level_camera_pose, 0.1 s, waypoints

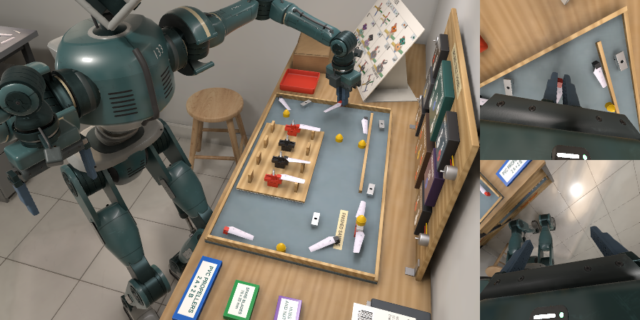R -342 530 554, 0 100 0, -66 0 -75, 110. L 316 752 1179, 13 99 8, 55 0 -84, 11. Base. Camera 1589, -2 65 76, 100 3 0
R414633388500600500434500425110 L579688545513599508555500416011 B500500500

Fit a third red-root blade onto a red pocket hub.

R414632388500600500434500425110 L557681530507600500509500400000
